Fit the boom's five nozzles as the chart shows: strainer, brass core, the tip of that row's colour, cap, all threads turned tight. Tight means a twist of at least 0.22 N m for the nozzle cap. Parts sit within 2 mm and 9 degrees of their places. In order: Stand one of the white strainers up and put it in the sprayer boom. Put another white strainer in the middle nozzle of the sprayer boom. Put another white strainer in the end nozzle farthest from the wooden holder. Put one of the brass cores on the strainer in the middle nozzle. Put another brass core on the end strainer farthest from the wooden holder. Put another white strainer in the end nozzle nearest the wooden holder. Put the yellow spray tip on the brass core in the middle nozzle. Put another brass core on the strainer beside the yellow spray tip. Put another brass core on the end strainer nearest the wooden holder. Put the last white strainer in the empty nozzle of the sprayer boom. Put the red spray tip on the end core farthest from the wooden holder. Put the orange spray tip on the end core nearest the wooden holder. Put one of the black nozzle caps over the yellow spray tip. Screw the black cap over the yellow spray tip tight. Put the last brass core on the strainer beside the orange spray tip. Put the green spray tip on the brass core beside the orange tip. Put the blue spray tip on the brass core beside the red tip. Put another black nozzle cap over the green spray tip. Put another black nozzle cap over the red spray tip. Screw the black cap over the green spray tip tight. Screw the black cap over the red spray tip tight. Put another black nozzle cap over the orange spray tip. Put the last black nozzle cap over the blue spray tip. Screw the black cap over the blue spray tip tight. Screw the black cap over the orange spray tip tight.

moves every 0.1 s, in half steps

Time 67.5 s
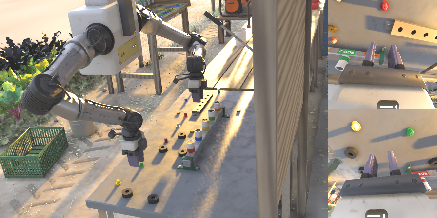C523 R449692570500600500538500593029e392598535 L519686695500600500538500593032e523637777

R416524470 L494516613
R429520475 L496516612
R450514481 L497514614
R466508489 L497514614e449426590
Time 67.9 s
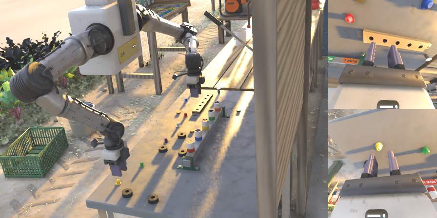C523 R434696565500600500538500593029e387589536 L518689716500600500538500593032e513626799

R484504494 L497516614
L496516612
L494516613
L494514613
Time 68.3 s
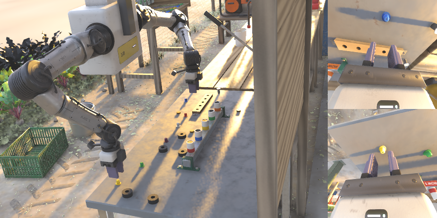C523 R431696564500600500538500593029e387588536 L517692742500600500538500593032e501610814

L497514614
L496514612
L497514598
L495512581
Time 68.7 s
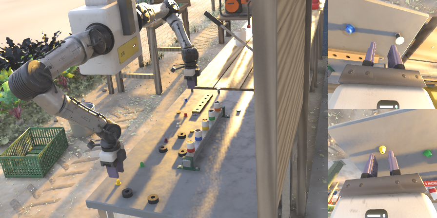C523 R431696564500600500538500593029e387588536 L516695765500600500538500593032e492595822

R500500500 L496508559
L499506540
L500502520
hold
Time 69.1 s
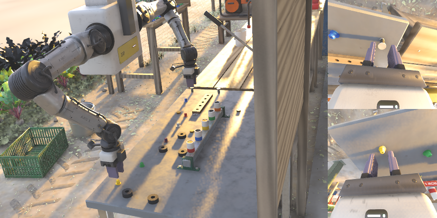C523 R431696564500600500538500593029e387588536 L515696774500600500538500593032e489590823

hold
hold
hold
hold
R500514500 L499508498
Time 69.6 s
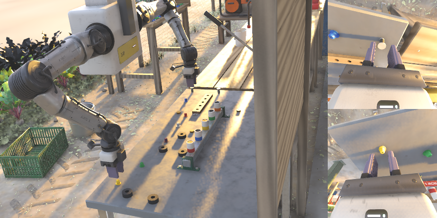C523 R431697564500600500538500593029e387588536 L515696774500600500538500593032e489590823

R500530500 L499516498
R500540500 L499518498
R500536500 L500514500
R500528500 L498512501
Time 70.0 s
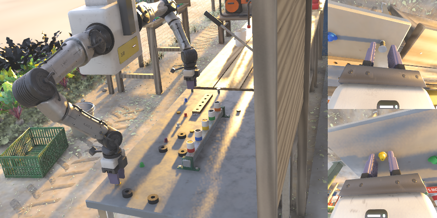C523 R431703564500600500538500593029e388594536 L515699774500600500538500593032e490593823

R500520500 L498508501
L500504500
L500502500
R500500500
R500500500500500500481 L500500500500500500484
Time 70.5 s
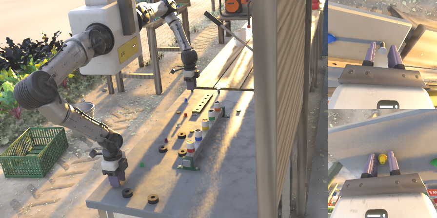C523 R431706564500600500538500593029e389596536 L515701774500600500538500593032e491593822

hold
hold
hold
hold
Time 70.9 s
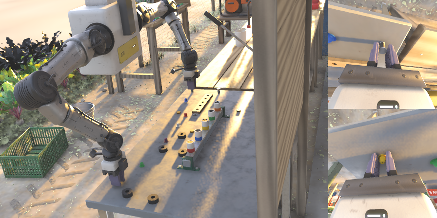C523 R431706564500600500538500593014e389596536 L515701774500600500538500593020e491593822

hold
L500500500500500500496
hold
R500498500500500500497 L500498500
R500484500500500500497 L500484500
R503468503500500500497 L500468496
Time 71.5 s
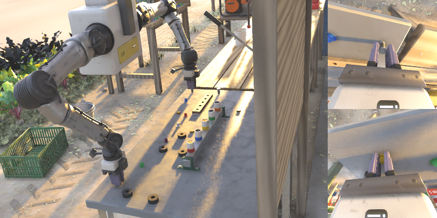C523 R431706564500600500538500593012e388595536 L515700774500600500538500593020e490593823

R518452511500500500497 L505454478
R537448527500500500497 L512448455
R563458546500500500497 L520456425
R583472561500500500497 L525470401
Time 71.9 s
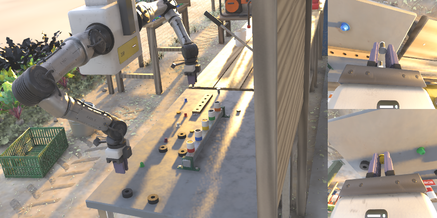C523 R436696568500600500538500593012e389594536 L517691768500600500538500593020e491592822

R593478568500500500497 L529478390
R593478569500500500497e562584500 L530478387
R592480570500500500497 L528478388e563574449
R592480570500500500497 L528478388e568570438
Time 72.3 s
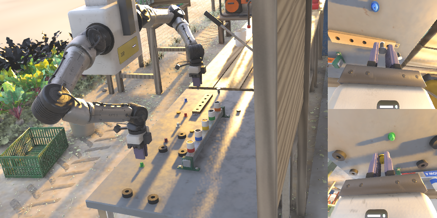C523 R455691582500600500538500593012e401611536 L522686745500600500538500593020e502608814

R592480570502500499497 L530478387
R591480568502500499497 L528478388
R591480568500500500497 L528478388
R591480568500500500497 L528478388
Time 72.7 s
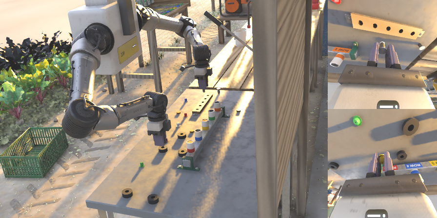C523 R476687598500600500538500593012e420627541 L529680719500600500538500593020e516621798

R593478569499500498497 L528478388
R591478568499500498497 L528478388
R592480570500500500497 L528478388e555524394
R592480570500500500497 L527480391
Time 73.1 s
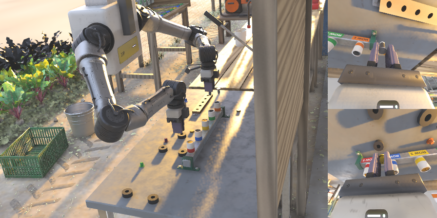C523 R495682612500600500538500592012e442638551 L535676696500600500538500593020e528629777

R592482570500500500497 L526484402
R588484567502500499497e596512561 L520492418
R578488561502500499497e585502556 L513498441
R567490551499500498497e569500550 L508500461
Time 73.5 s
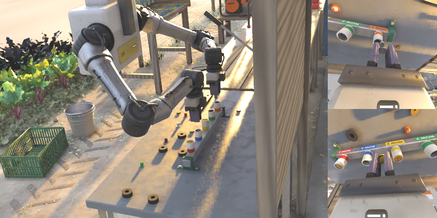C523 R513679626500600500538500593012e462641563 L539674678500600500538500593020e534632760

R548492537499500498497 L504500480
R531496525500500500497
R517498512500500500497
R506500504502500499497
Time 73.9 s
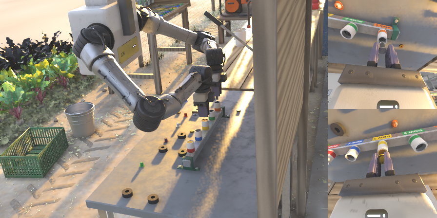C523 R521678632500600500538500593012e469641570 L540674676500600500538500593020e535632757

R499500498502500499497
R497500499500500500497
R500500500500500500497
R500500500500500500505 L500502500
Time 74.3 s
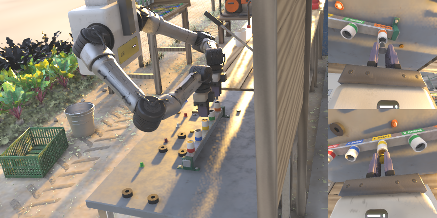C523 R521678632500600500538500593012e469641570 L540674676500600500538500593020e535632757

R500506500 L500510500
R499512498 L499518498
R498516501 L498526501
R500516500 L500532500
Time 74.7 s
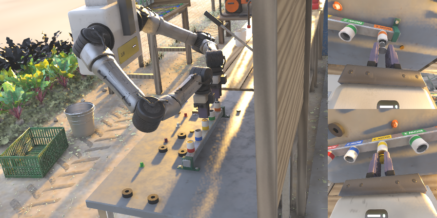C523 R521679632500600500538500593012e468642570 L540676676500600500538500593020e534634757

R500514500 L500530500
R500510500 L500524500
R500508500 L500518500
R500506500500500500512 L500512500500500500510
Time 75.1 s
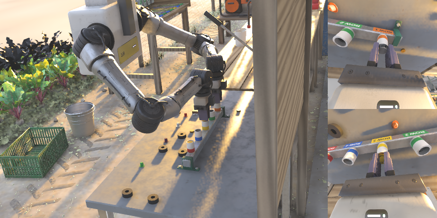C523 R521682632500600500538500592012e468643570 L539682676500600500538500593020e533636757

R500504500 L500506500500500500509
hold
hold
hold
